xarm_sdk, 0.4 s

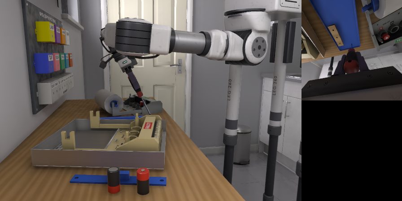R 452 -358 150, -40 15 -91, -33 -94 -1, 31. Base. Camera 861 565 278, -45 -87 -19, -89 46 -1
arm.set_servo_cartesian([452.1, -357.9, 150.1, -179.7, 25.1, -19.4])
arm.set_gripper_position(236)
base.move(0.0, 0.0, 0.0)

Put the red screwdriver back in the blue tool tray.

arm.set_servo_cartesian([456.1, -359.6, 140.7, -179.7, 24.8, -19.0])
arm.set_gripper_position(161)
